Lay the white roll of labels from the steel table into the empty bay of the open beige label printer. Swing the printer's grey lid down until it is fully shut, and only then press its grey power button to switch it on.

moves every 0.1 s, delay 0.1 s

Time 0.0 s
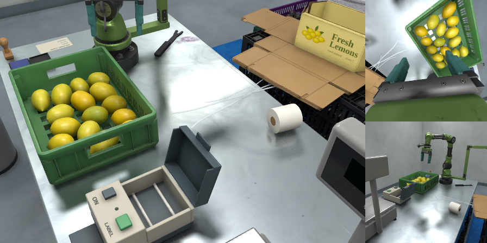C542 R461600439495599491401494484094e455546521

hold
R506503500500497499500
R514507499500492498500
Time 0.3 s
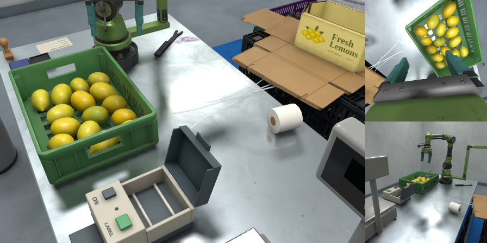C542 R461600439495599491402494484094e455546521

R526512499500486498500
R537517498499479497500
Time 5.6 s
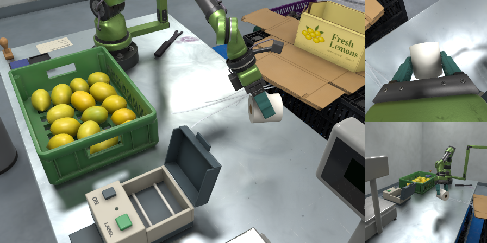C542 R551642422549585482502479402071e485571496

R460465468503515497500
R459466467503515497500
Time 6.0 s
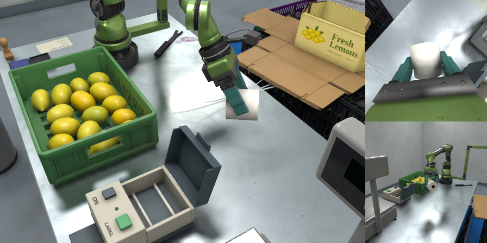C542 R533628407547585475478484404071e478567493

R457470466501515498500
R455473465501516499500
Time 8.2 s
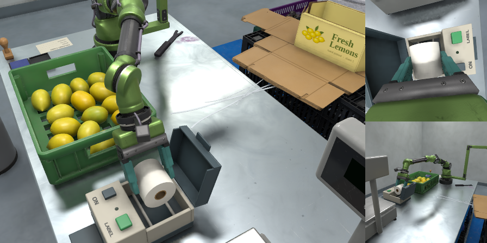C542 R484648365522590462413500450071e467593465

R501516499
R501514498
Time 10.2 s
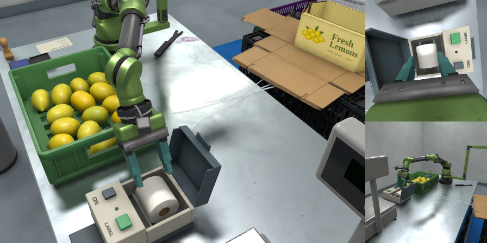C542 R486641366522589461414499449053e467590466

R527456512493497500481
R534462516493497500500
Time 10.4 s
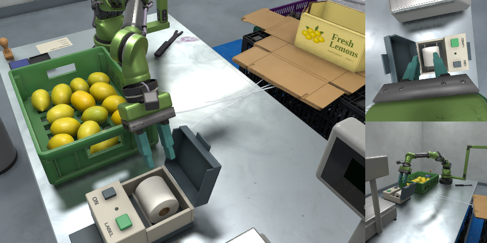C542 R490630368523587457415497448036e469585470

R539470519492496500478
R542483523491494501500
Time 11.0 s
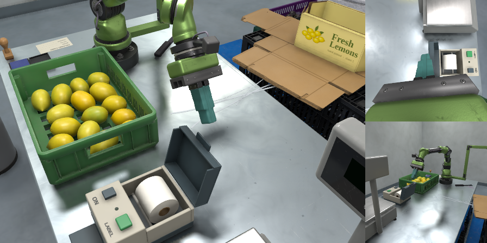C542 R515619382528579445423485439000e481572489

R503536503495493505500
R496531496497496504500
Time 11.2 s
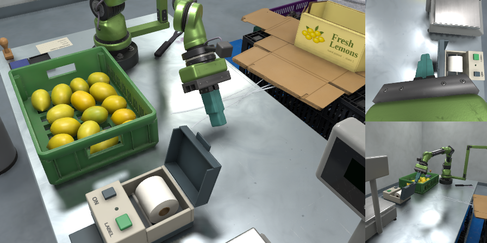C542 R519626385528577443427479435000e484572493

R494523494498498502500
R495512496
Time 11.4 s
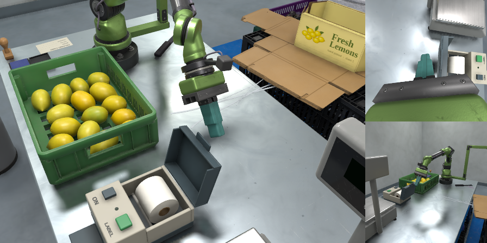C542 R518633385528577442430475433000e484573492

R498504498500500500500
hold
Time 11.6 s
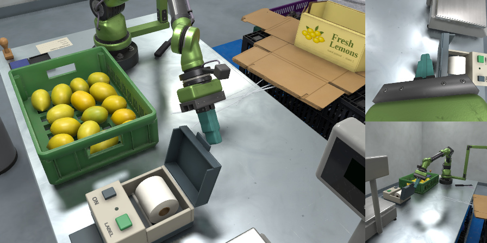C542 R517636384528576442431474433000e484574491

R500499500
hold
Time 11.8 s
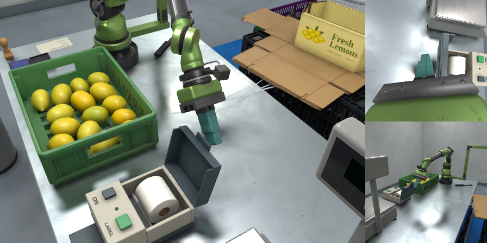C542 R517636383528576442431474433000e484574490

hold
R492496495
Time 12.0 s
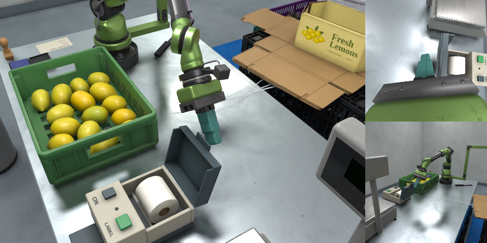C542 R517636383528576442431474433000e484574491

R482492489499501501500
R473486483497502501500
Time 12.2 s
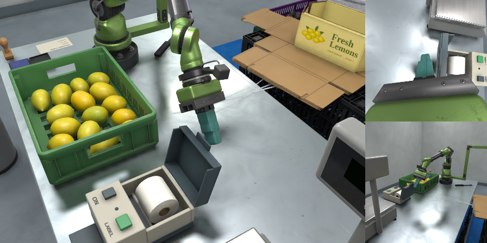C542 R516635383528576442431474433000e483574490

R468484479496503501500
R462487475495503502500
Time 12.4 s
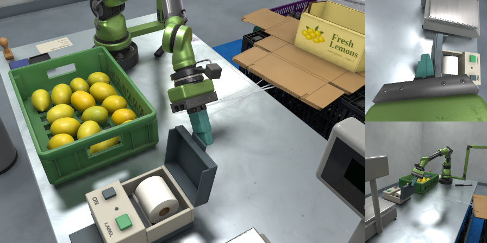C542 R510633379526576440430472434000e481573489

R458493473494504503500
R456503472494504502500
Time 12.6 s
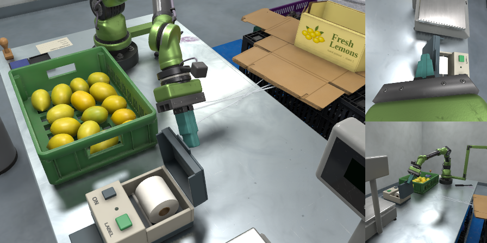C542 R503629374524574437429469437000e478573486

R459513473494504502500
R465519478495503502500
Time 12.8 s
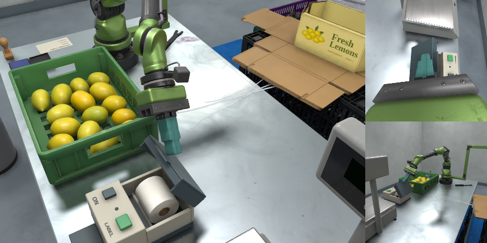C542 R493630368521571433428465440000e475574483

R474521483496503502500
R482518488496502502500
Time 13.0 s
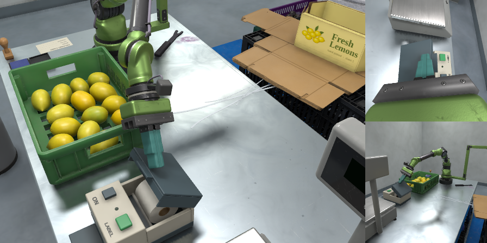C542 R485634363518569430427462444000e472576479

R488515492497502501500
R491511495
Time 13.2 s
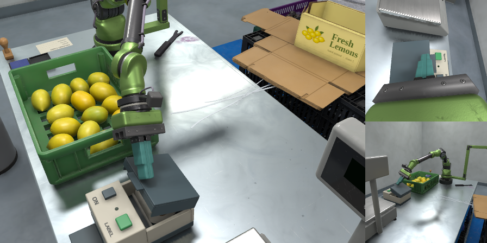C542 R481638360516567428427459446000e471577476

R494510496499501500500
R495508497
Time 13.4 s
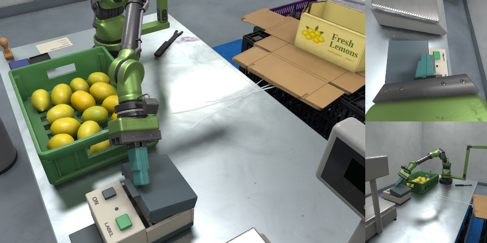C542 R479640359515566427426459447000e470578475

R497508498
R498507498
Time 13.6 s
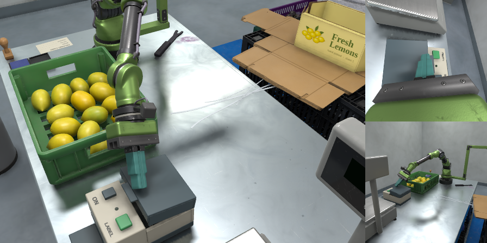C542 R478642358514566426426458448000e469579474

R498506498
R499504499
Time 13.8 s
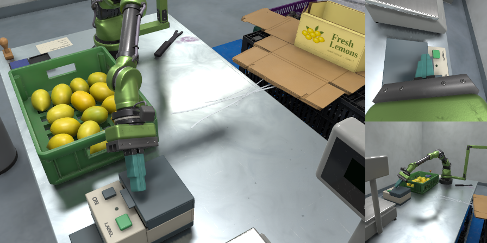C542 R477644357514566426426458448000e469580473

hold
hold
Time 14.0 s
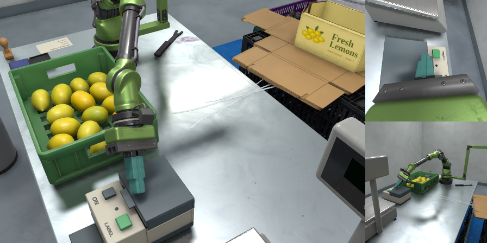C542 R477645357514566426426458448000e468580473

hold
R494492501
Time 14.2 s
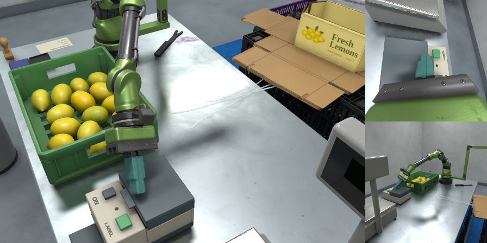C542 R477645357514566426426458448000e468580473

R487485502
R476486503
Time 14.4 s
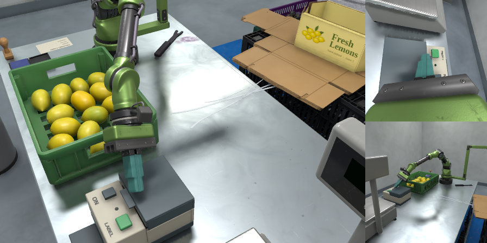C542 R476643358514566426426458448000e468579473

R468494505
R467505505
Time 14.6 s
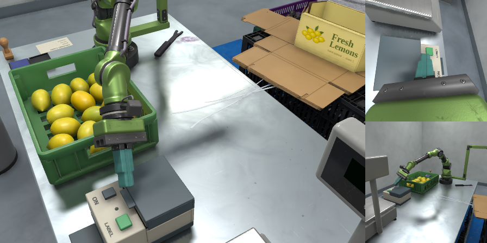C542 R470640358514566426426458448000e465577474

R475514503
R486517502
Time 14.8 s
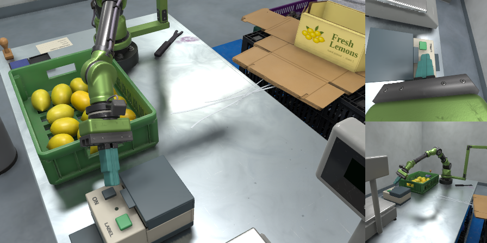C542 R463642359514566426426458448000e460574474

R494515501
R499512500
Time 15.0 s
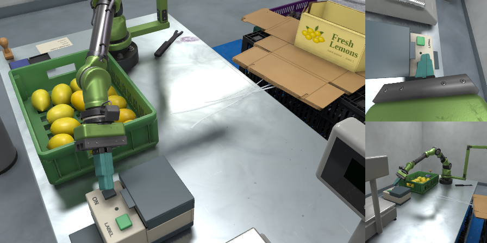C542 R461645360514566426426458448000e456574472

R500509500
hold
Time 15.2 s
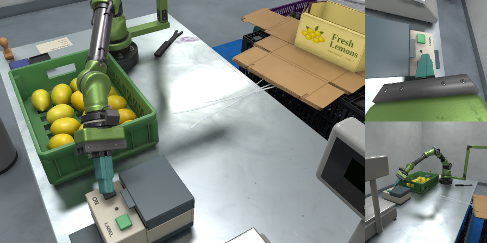C542 R461648360514566426426458448000e455575471

hold
R500501500
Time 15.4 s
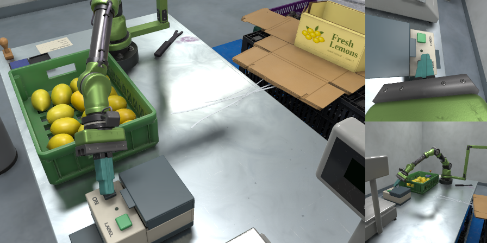C542 R461648360514566426426458448000e455575471

hold
hold
R500502500
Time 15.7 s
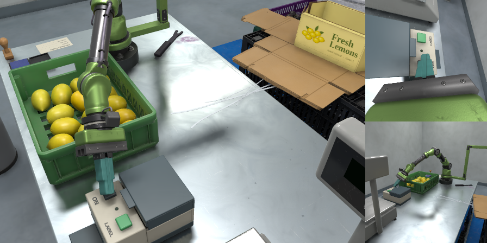C542 R461649360514566426426458448000e455575471

R500503500
hold
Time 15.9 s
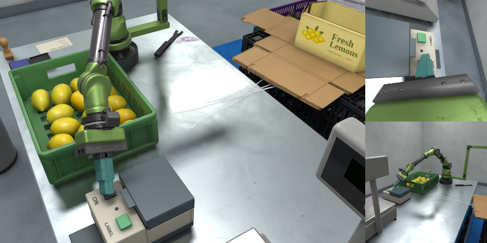C542 R461649360514566426426458448000e455575471

hold
hold
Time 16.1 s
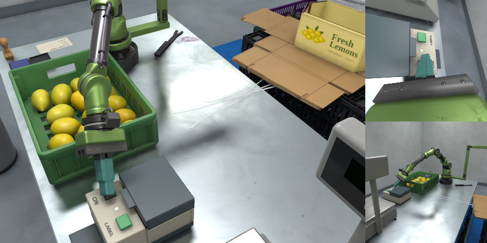C542 R461649360514566426426458448000e455575471

R499491502
R499479504500500500540
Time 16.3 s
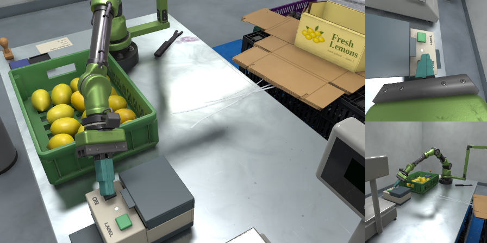C542 R461649360514566426426458448000e455575471

R499466508500500501540
R498459512500500500540
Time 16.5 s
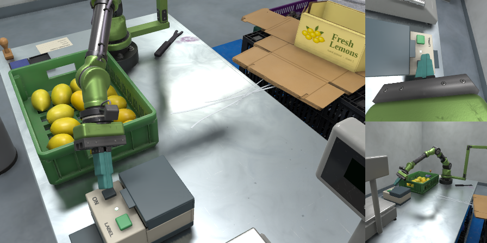C542 R461643361514566426426458448000e456573473

R497456515500500500540
R496459517500500500540
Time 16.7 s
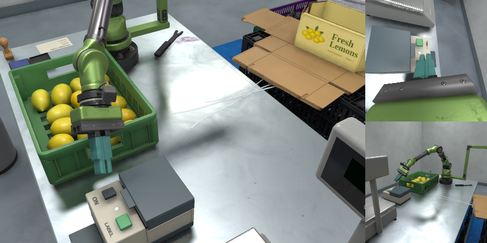C542 R460634364514566426426458448010e457569477

R498469515500500500540
R498480511500500500540
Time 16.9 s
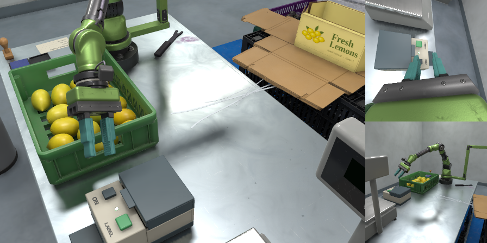C542 R459625368514565426426457448039e458564482

R499491506500500500540
R499497502500500500533
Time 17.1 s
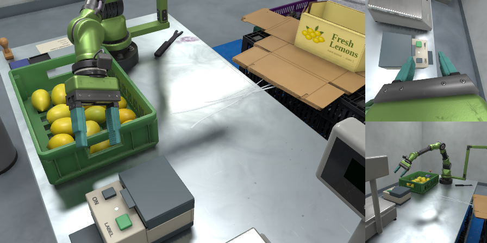C542 R459622370514565426426457448075e458561486

hold
hold
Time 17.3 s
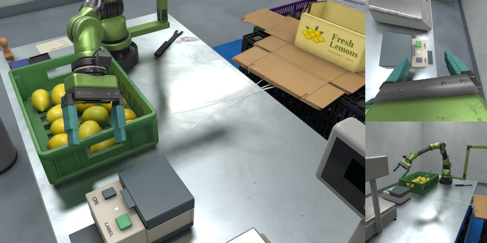C542 R459622370514566426426458448094e458561486

hold
hold
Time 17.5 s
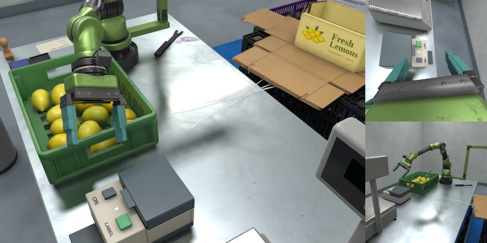C542 R459622370514566426426458448094e458561486

hold
hold
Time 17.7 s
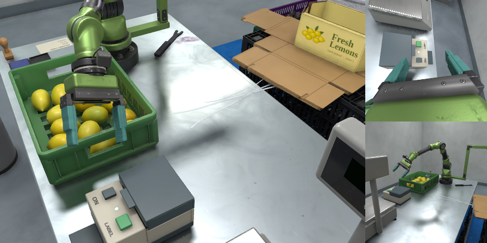C542 R459622370514566426426458448094e458561486

hold
hold
